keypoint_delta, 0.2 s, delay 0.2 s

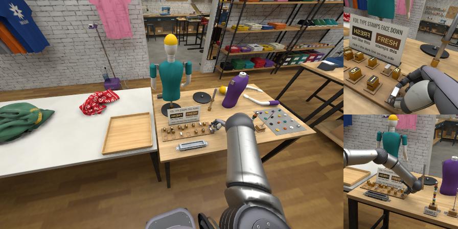R 270 631 478, -60 79 -12, -19 0 98, 9, tips 13 24 105, 13 55 106, 5 37 62, -8 34 55. Camera 663, 0 72 70, 100 0 0

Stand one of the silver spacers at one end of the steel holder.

R500500500498500509502500491t501515495i502485495m500500497r500500498
